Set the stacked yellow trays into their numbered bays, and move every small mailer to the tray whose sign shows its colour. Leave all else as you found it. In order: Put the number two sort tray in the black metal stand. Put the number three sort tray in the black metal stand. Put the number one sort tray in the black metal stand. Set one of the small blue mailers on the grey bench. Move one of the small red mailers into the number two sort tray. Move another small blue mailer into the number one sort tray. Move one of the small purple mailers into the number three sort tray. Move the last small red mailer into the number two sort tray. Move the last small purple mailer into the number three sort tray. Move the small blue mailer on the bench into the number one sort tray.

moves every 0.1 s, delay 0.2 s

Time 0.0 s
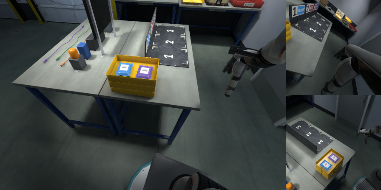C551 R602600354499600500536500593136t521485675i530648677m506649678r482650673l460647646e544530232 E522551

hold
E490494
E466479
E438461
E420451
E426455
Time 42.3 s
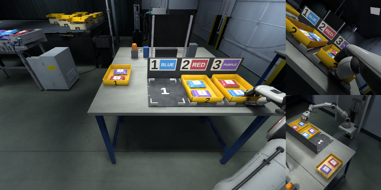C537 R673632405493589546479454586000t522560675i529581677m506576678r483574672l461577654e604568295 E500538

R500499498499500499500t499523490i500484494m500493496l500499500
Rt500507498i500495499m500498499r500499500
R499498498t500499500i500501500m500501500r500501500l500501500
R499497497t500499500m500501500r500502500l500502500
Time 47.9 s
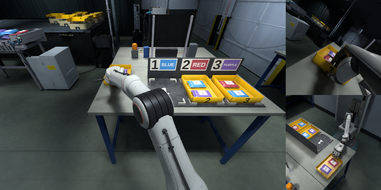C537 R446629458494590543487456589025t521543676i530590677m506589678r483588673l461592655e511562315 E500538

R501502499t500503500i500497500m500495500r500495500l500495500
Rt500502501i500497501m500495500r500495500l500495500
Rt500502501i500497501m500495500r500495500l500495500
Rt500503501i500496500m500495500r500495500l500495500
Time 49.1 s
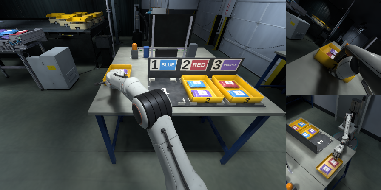C537 R446634458494590543487457589003t522555677i530580678m506579678r482575673l461582655e511563316 E500538

Rm500491496l500498500
Ri499478491r501495498
R501496500r501494497
R501492500l500498500
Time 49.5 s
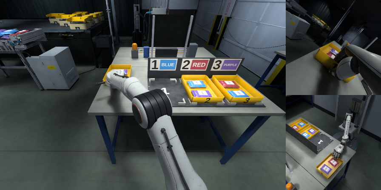C537 R446634458494591542487458590000t522557676i529578677m506575676r482573673l461581655e511563316 E500538

R501486500
R501477500
R501471500
R501468500l500498499
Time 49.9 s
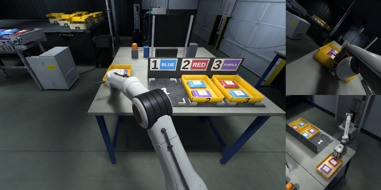C537 R447633458494591541487458590000t522557676i530578678m506575677r483573672l461579655e511562316 E500538

R501470499
R501480500
R500491500503500500500
hold
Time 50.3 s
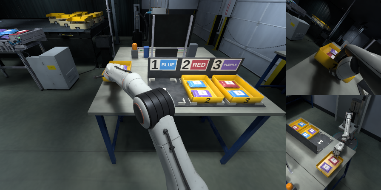C537 R447622458494591541487458590000t522557676i530578678m506575677r483573672l461577655e512560314 E500538

hold
R501495500503500500500
hold
R504492495504500500500
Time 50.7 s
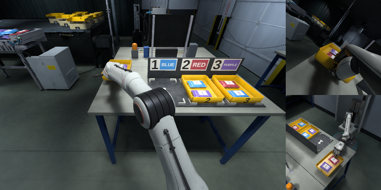C537 R446621458494591541487458590000t522557676i530578678m506574677r483572672l461577654e512560314 E500538

R510484484
R516474473
R520468466
R522467462
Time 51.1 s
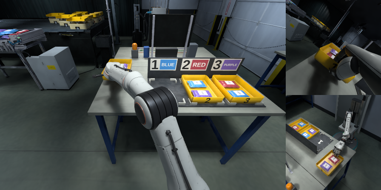C537 R448618455493590543487456589000t522557676i530578678m506574677r483572672l461577654e514556310 E500538

R522468461501499499500
R521468461
R522468461501500499500
R522468461
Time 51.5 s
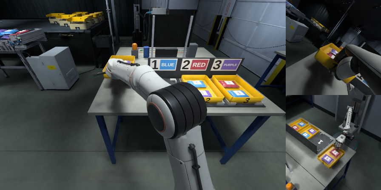C537 R458604438493589544486455588000t522557676i530578678m506574677r483572672l461577654e525541291 E500538

R523467460501499499500
R524467461
R526469463t503538482r500496498
R531473466
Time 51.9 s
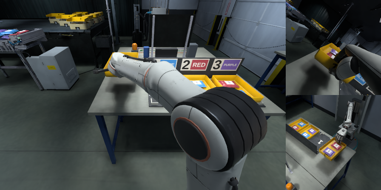C537 R466592423493589545486455588000t522557676i530578678m506574677r483572672l461577654e533536278 E500538

R538475468501500499500
R544480473
R549486480
R553492487
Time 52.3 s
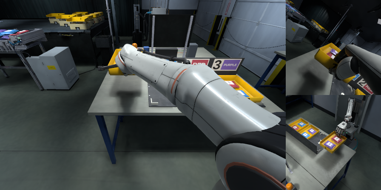C537 R479581409493589545485455588000t522557676i530578678m506574677r482572672l461577654e543533261 E500538

R554496493
R555500497
R553502499
R552507499
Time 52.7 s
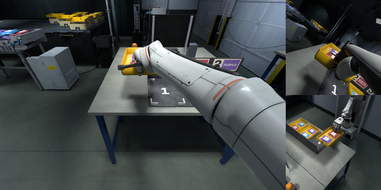C537 R501578403493589544485455588000t522557676i530578678m506574677r482572672l461577654e547534248 E500538

R547515499
R542523500
R533529500
R527535499
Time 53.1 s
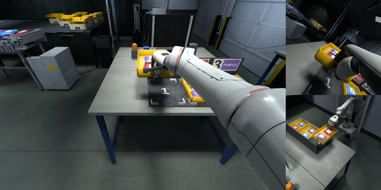C537 R522583403493590544484456588000t522557676i530578678m506574677r482572672l461577654e545534244 E500538

R520536499
R516533500
R513531499
R513531499
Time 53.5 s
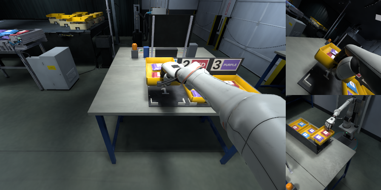C537 R534598404493590544485456588000t522557676i530578678m506574677r482572672l461577654e543534246 E500538

R513530499
R513528500
R512525499
R511520499
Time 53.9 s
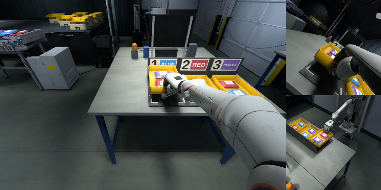C537 R540613404493590544485456588000t522557676i530578678m506574677r482572672l461577654e543533251 E500538

R506508499
R502500499
hold
hold
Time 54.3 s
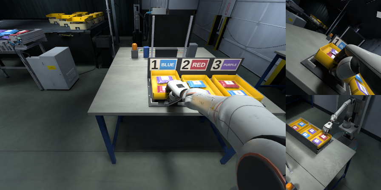C537 R544623404493590544485455588000t522557676i530578678m506574677r482572672l461577654e543533257 E500538

hold
hold
R500494499
hold
Rt502537482i499479492r501495498
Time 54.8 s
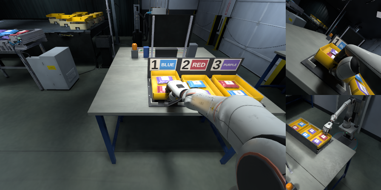C537 R544623404494590544485455588000t522557676i530578678m506574677r482572672l461577654e543533257 E500538

R501495498
hold
hold
R501503498501500500500
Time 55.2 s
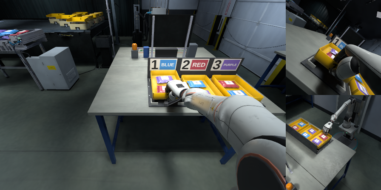C537 R544623404494590544485456588000t522557676i531577678m506574677r482572672l461577654e543533256 E500538

R501510497499501501500
R501513498
R501511499
R501510499
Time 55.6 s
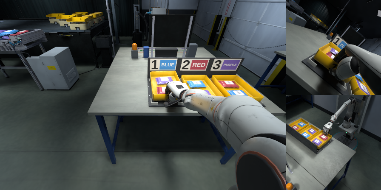C537 R544626403494591542486457589000t522556676i531577678m506574677r482572672l461577654e544533258 E500538

R501509498
R501508498r501493497l502499500
hold
hold
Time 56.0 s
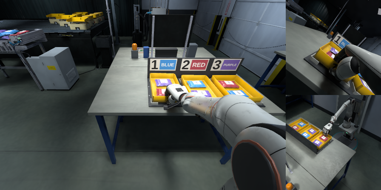C537 R544630404493590542486457589000t522558675i531577678m505575677r482574673l460578655e544533261 E500538

R500494498
R500485499
R501479499
R502478499
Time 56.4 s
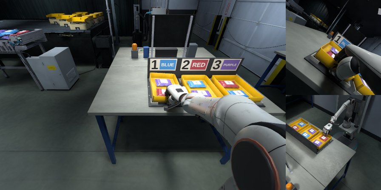C537 R544630403493591542486458589000t522558675i531577678m505575677r481574673l461579655e544533260 E500538

R501486499
R500493499
hold
hold
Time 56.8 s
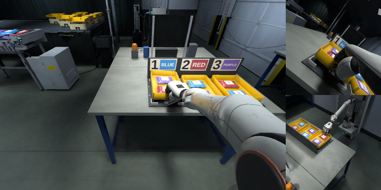C537 R544624404493591542486458590000t522558675i531578678m505575677r482573673l462578655e544533257 E500538

R501497499502500498500t501535483l500499499
R501498499501500496500
R500499499500501495500
R500500498501501496500
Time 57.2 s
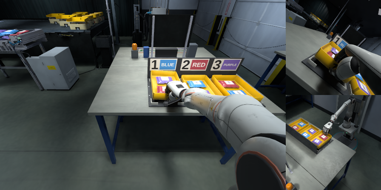C537 R544625404495591541485458590000t522558675i531578678m505575677r482573673l462578655e544533257 E500538

R500505498502500498500
R501508499
R501510499
R501509499
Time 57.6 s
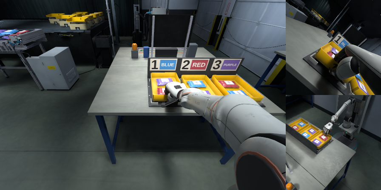C537 R544627403500592540484461591000t522558675i531578678m505575677r482572673l461578654e544533258 E500538

R501506497
R501502496501500500500t501534484i497478490m501491495r502492496
R501498496
hold
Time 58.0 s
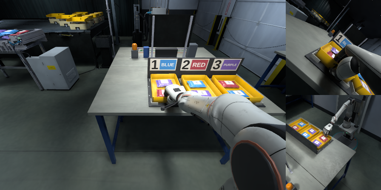C537 R544632404500591540484460590000t522558675i532578678m505575677r481573673l461578654e544533261 E500538

R501499496499500500500t500526489i497483493m501493496r501493497l500499500
R501498496t500509497i499494498m500497499r500498499l500499500
R501497496t500499500i501500500m499500500r500501500l500501500
R501496496t500498500i501501500m500501500
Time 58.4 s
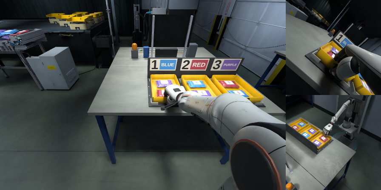C537 R544632404500592539484462591000t522558675i531578678m506576677r482573673l461578654e544533261 E500538

R501495496t500498500i500501500m500501500r500501499l500502500
R501495497t500498500i500501499m500502499r500502499l500502500
R501494497t500494500i499503499m500505499r500506500l500503500
R501485498t500488501i499510499m500512500r500515499l500510500
